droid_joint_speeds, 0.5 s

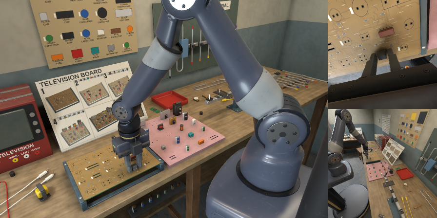R joints -23 43 100 0 36 39, 432 160 39, 0 0 -100, -28 -96 0, 28. Torso joints 525. Base. Camera -31 540 564, 57 -67 -47, -78 -63 -4

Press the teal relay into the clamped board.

[0.03, -0.21, 0.00, 0.00, 0.21, -0.03, 0.75, 0.000, 0.000, 0.000, 0.000]
